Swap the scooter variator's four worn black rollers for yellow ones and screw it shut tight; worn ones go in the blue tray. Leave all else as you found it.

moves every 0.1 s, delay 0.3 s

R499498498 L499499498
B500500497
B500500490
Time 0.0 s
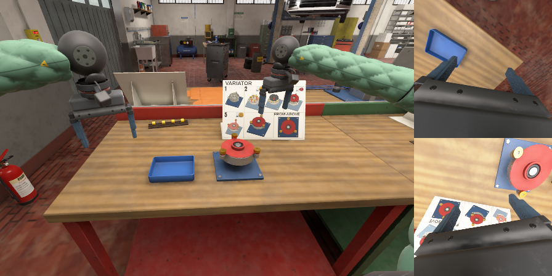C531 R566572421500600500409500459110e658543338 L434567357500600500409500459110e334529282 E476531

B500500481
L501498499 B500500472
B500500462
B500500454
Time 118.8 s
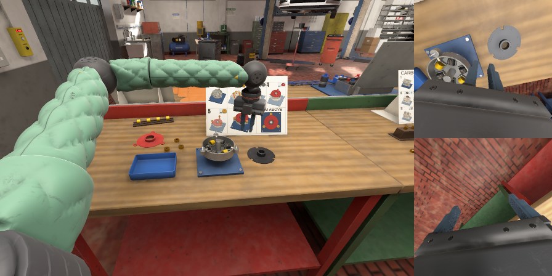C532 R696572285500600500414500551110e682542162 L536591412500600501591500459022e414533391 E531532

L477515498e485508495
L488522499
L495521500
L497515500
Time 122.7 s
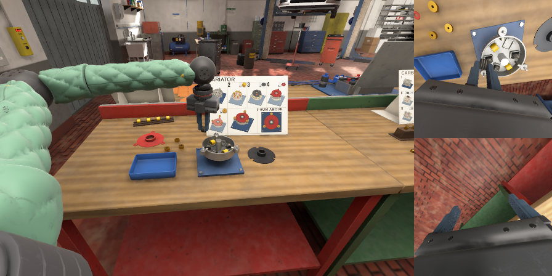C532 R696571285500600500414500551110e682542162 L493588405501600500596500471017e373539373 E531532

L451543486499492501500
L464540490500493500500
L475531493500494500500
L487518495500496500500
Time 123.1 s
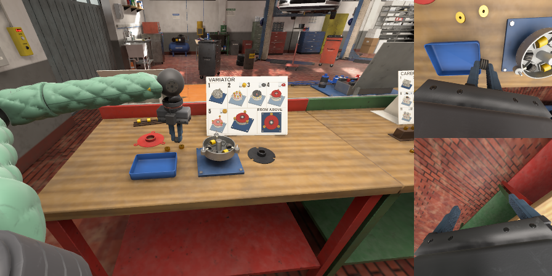C532 R697571286500600500414500551110e683542163 L468598399500600500599500484017e352548356 E531532

L496507497
L499500499
hold
hold
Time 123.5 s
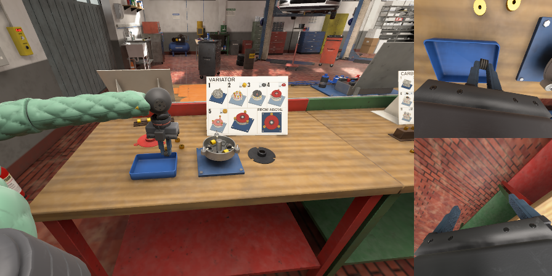C532 R697571286500600500414500551110e683542163 L459610396500600500600500491017e343554346 E531532

hold
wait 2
L501498499
hold
hold
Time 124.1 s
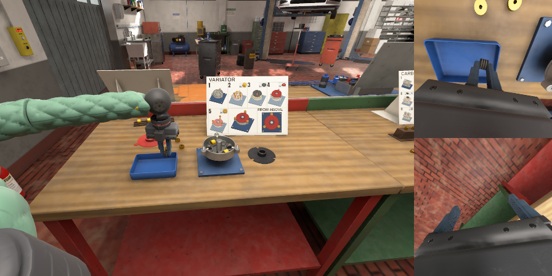C532 R697571286500600500414500551110e683542163 L459610396500600500600500491017e343554346 E531532

L499499499
hold
L499501499
L500509499
L500518499
L500521500
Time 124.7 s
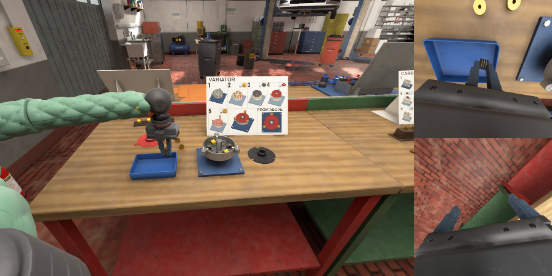C532 R697571286500600500414500551110e683542163 L459610396500600500600500491017e343554346 E531532

L499519499
L499512499
L499506499
hold
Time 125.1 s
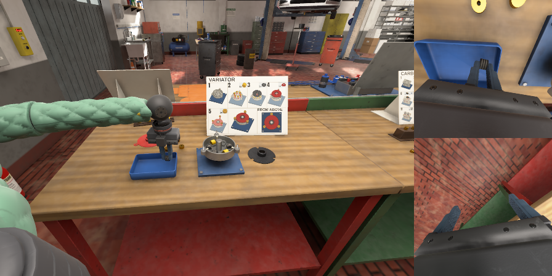C532 R697571286500600500414500551110e683542163 L460616396500600500600500491017e343555346 E531532

hold
hold
L500499499500500500510
hold
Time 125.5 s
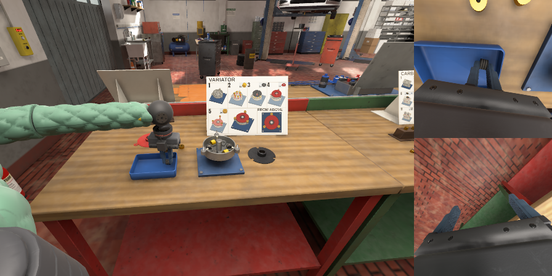C532 R697571286500600500414500551110e683542163 L459620396500600500600500491017e343555347 E531532

hold
hold
L499498499
L499490499
L499481501500500500509e503495503
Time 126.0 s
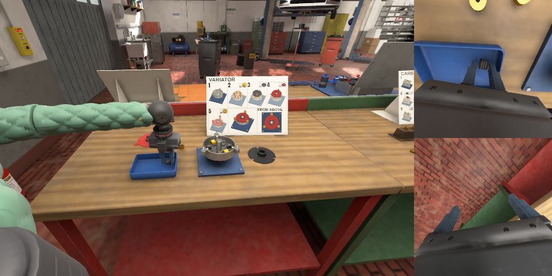C532 R697571286500600500414500551110e683542163 L460620396500600500600500491027e343555347 E531532

L498469507500498500500e504493504
L497463515500497500500e507492507
L494473529500496500500e510493511
L492488542500495500500
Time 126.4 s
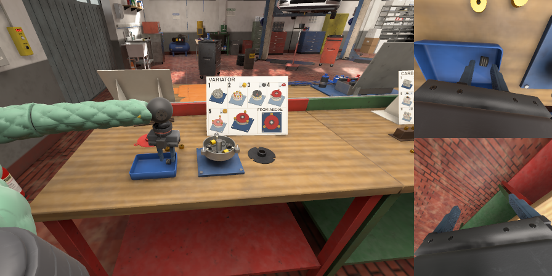C532 R697571286500600500414500551110e683542163 L460618396500600500600500491035e343555346 E531532

L490497552500494500500
L489499559500495500500
L489499561501495500500
L489499561501495501500e524490524
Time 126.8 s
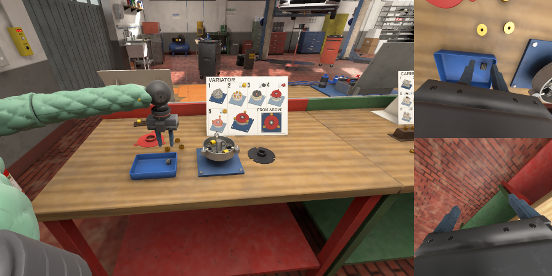C532 R697572286500600500414500551110e683542163 L457606409500600500600500497036e345552349 E531532

L488498562501494501500
L488497564501494500500
L488499563501495500500
L489499564501495500500
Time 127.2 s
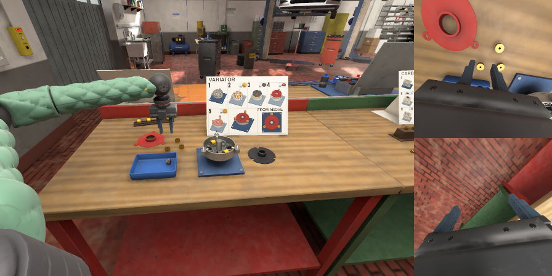C532 R697571286500600500414500551110e683542162 L453606435500600499600500505036e353549357 E531532

L489499562501495500500
L489499563502494501500e542493529
L489504558502494501500
L491509550501495500500
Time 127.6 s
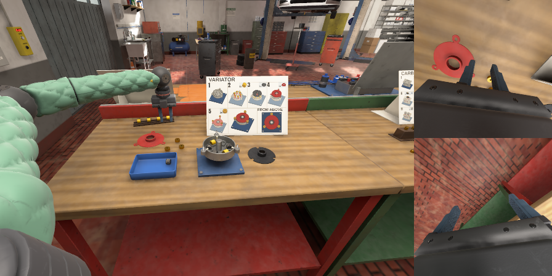C532 R696571285500600500414500551110e683542162 L448606459500600499599500513036e365547367 E531532

L493516539501495500500
L495517527502496501500
L497512513502497501500
L498505503501499500500
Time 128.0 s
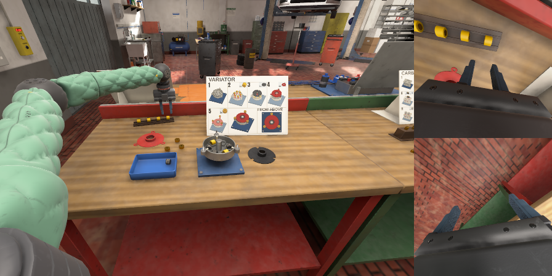C532 R696571285500600500414500551110e682542162 L443608488501600499598500522036e381546378 E531532

hold
L500499499
hold
hold
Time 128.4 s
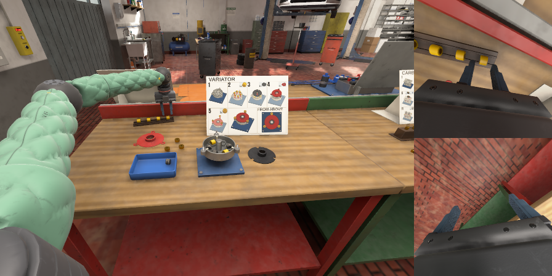C532 R696571285500600500414500551110e682542161 L442614496500600500596500526036e387548381 E531532

L500506499500499500500
L500513498500498500500
L500512498
L500506498500499500464
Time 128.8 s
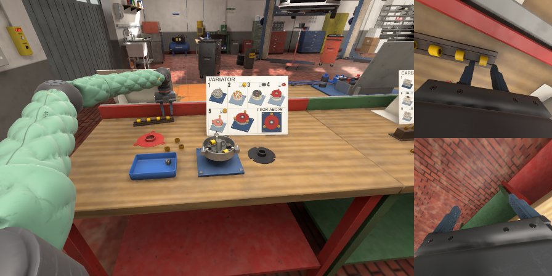C532 R696571285500600500414500551110e682542161 L442614496500600500597500526036e387548381 E531532

hold
L500499499
hold
hold
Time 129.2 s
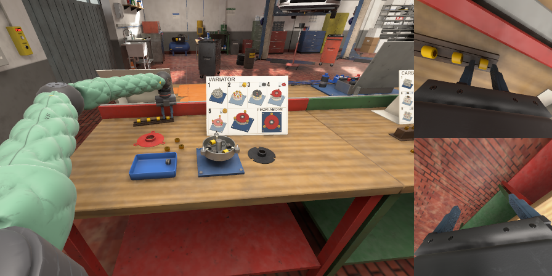C532 R696571285500600500414500551110e682542161 L442619496500600500596500528032e387550381 E531532

hold
L501490498501501500500
L503478495501502500500
L508461488500505500500
L515447480499508500500e501482499
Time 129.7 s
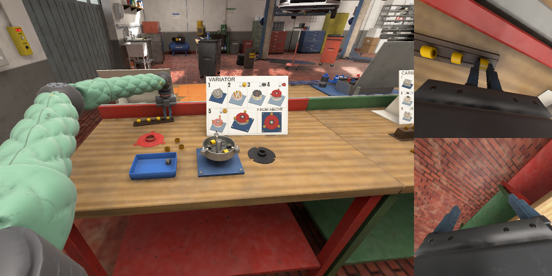C532 R696571285500600500414500551110e682542161 L442619496500600500596500528017e387550382 E531532

L526441469500509500500e497479496
L534445459500510500500
L538464454499510500500
L542480451499510500500
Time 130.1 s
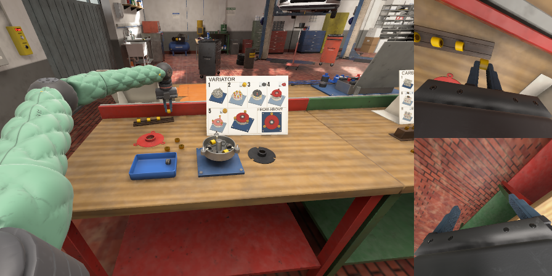C532 R696571285500600500414500551110e683542161 L446605491500600500598500521017e384544379 E531532

L542494451499510500500
L542498451499510500500e504497502
L542500450499511500500e506496503
L541499450499511500500e509497505
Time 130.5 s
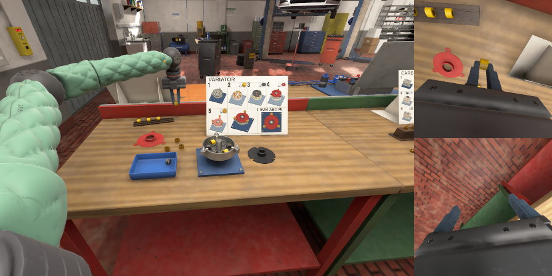C532 R696571285500600500414500551110e682542162 L460588475500600501600500508017e379539376 E531532

L543499449499510499500e512498507
L545499448499510499500e514497508
L543500449499510500500e518497510
L542501450499511500500e521495511
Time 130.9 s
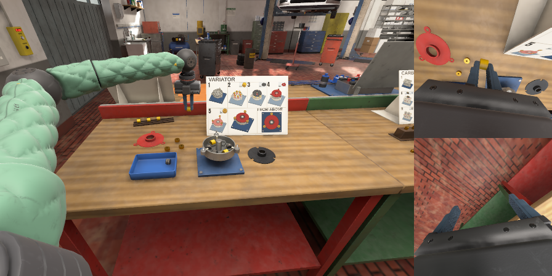C532 R696571285500600500414500551110e682542162 L480588452499600501600501491017e378538375 E531532

L541500451499511500500
L538499454499510500500
L532501461499510499500
L524504470500510499500
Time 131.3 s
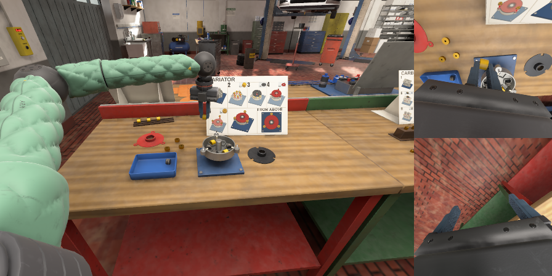C532 R696571285500600500414500551110e682542162 L499588430500600501597501475017e383536378 E531532

L513515482500507499500
L506528491499504500500e510506506
L501532498
L499527500
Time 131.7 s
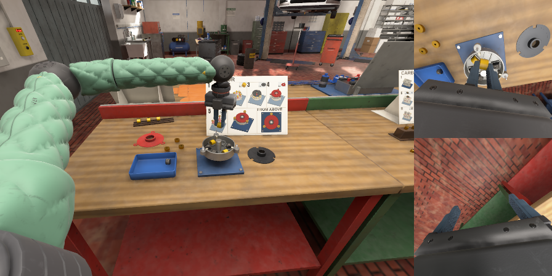C532 R696572285500600500414500551110e682542162 L513588413500600501592500461017e390535382 E531532

L498517499
L498506499
L499500500
hold
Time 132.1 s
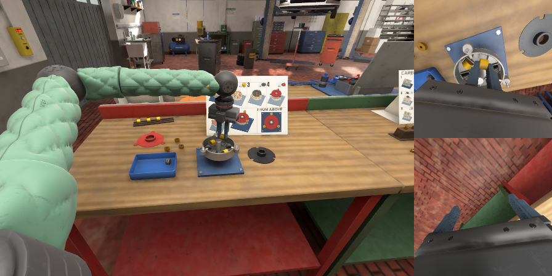C532 R696571285500600500414500551110e682542162 L515601411499600499590500457017e392538383 E531532

hold
hold
hold
hold
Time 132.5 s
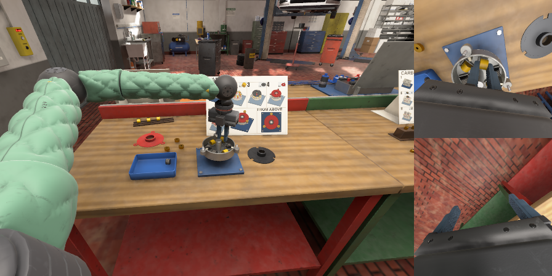C532 R696571285500600500414500551110e682542162 L515603411500600500591500458017e392539383 E531532

L497498499
hold
L498499500
hold
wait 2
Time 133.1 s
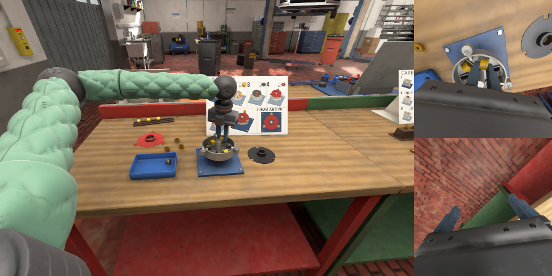C532 R696571285500600500414500551110e682542162 L515603411500600500591500458017e391539383 E531532

L499501499
L499503499
L498504500
L498504500
L499504500
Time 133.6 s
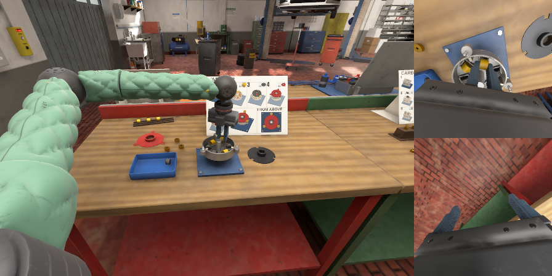C532 R696571285500600500414500551110e682542162 L515604411500600500591500458017e392539383 E531532

L499504499
hold
hold
hold
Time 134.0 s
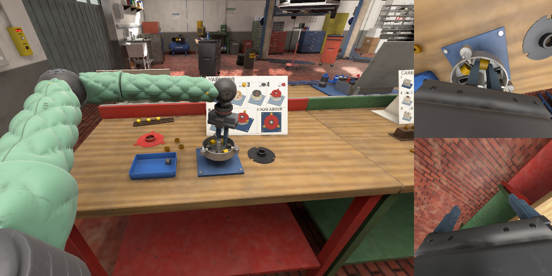C532 R696571285500600500414500551110e682542162 L515606411500600500591500458017e392540383 E531532

hold
L498500500500500500510
L498500500501500500506
hold
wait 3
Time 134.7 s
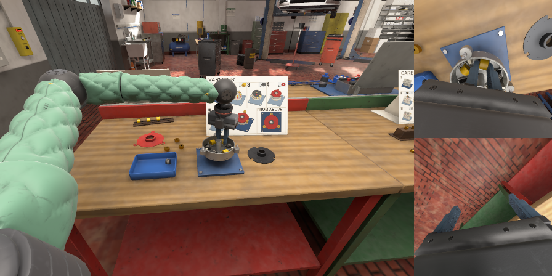C532 R696572285500600500414500551110e682542162 L515607411500600500591500458027e391541383 E531532

L499495499
L499488499
L499476499
L498462499
L496462495e502486499
